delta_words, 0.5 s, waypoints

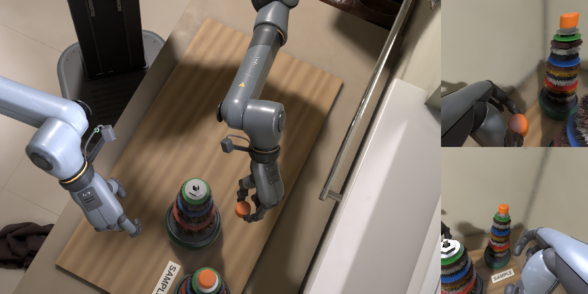R -103 1167 341, 36 92 18, 35 5 -94, 29, tips 17 15 108, 27 78 109, 6 44 75, -13 40 67. L 140 1281 384, -37 91 -19, -57 -5 82, 11, tips 12 -27 122, 25 -66 124, 6 -44 65, -13 -41 58. Base. Camera 1463, 6 92 38, 100 -7 0

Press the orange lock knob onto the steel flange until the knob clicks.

R right 1 cw 1 close 1t500500500i500501500m500500499r500500500 L left 43 up 112 away 14 ccw 1 close 11t513459482i497540477m500500498r500500500 B500500501
